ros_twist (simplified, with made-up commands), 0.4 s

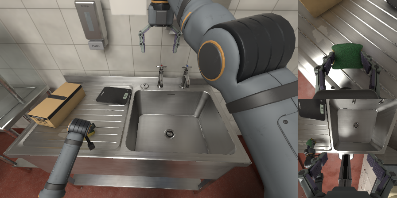R 606 -17 701, 0 0 -100, 0 -100 0, 106. L 491 366 305, 43 39 -81, 67 -74 0, 72. Camera 136 5 895, 73 3 -69, 4 -100 0

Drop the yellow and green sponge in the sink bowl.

right_twist: {linear: {x: 0.000, y: -0.001, z: 0.000}, angular: {x: 0.00, y: 0.00, z: 0.00}}
right_gripper: {position: 0.106}
left_twist: {linear: {x: 0.001, y: -0.052, z: 0.002}, angular: {x: 0.00, y: 0.00, z: 0.00}}
left_gripper: {position: 0.071}
